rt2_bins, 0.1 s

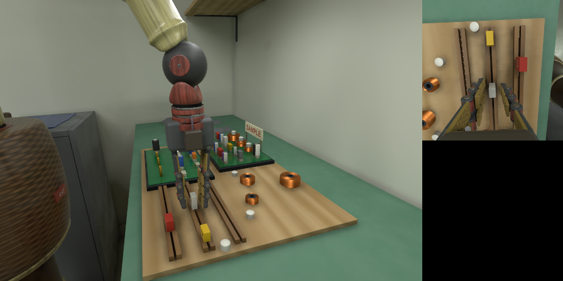R 543 -160 50, -1 0 -100, -99 -10 1, 30. Camera 511 -604 325, 16 94 -31, 98 -18 -4

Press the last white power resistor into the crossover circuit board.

0 128 128 128 128 128 128 255
